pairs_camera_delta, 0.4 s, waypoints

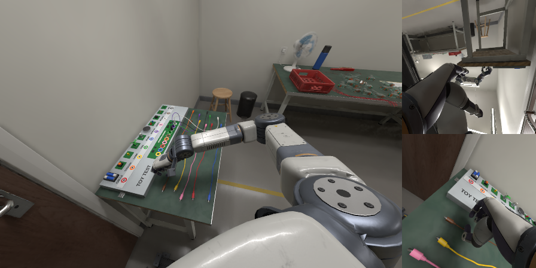R -172 196 629, -1 77 64, -99 -11 11, 10, tips 17 29 106, 17 65 108, 7 44 74, -10 40 66, -22 39 59. L -262 628 360, -17 -99 0, -62 10 -78, 96, tips 15 12 123, 21 -106 124, 4 -106 125, -13 -107 122, -28 -104 102. Base. Head -30 44. Camera 1376, 0 -71 -70

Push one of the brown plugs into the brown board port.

R: position x=+0 y=+25 z=-4 rotation rx=-9.5 ry=+0.0 rz=+3.1 grip=+1 thumb thumb_x=-1 thumb_y=+0 thumb_z=+0 index index_x=+0 index_y=+0 index_z=+0 middle middle_x=+0 middle_y=+0 middle_z=+0 ring ring_x=+0 ring_y=+0 ring_z=+0 little little_x=+0 little_y=+0 little_z=+0 | L: position x=+0 y=+0 z=+1 | base forward=+0 left=+0 turn_left=+0.0 | head pan=+0.1 tilt=+0.0
